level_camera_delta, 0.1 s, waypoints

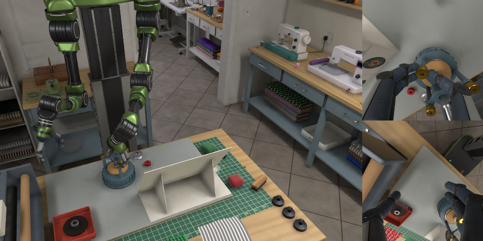R -610 901 1099, 0 100 1, 38 -1 93, 90, tips 0 -54 146, 12 53 146, -12 53 147. L -300 970 1093, 0 100 0, -92 1 39, 18, tips 0 19 145, 12 -16 145, -12 -16 146. Base. Camera 1971, 0 55 83, 100 0 0

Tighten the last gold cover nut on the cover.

R500499501500500500501t500500500i500500500m500500500 L500500500499432500508t500504500i500496500m500496500 B500500500
